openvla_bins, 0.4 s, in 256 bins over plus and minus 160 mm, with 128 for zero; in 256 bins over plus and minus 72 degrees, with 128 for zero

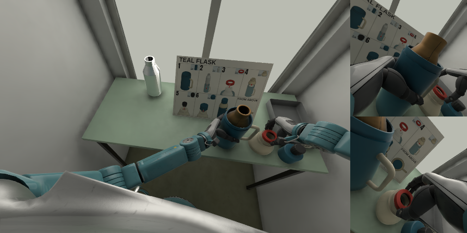R 408 79 605, 0 56 83, 16 -81 56, 56, tips 15 9 124, 24 80 125, 7 80 125. L 247 59 603, 95 19 24, -3 83 -56, 96, tips 16 0 126, 21 -116 116, 5 -114 123. Camera 642, 0 -56 -83

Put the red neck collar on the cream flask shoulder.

128 122 119 128 127 130 196 128 121 128 128 138 128 128 136 128 128 128 128 128 128 128 225 128 128 128 128 128 128 128 128 128
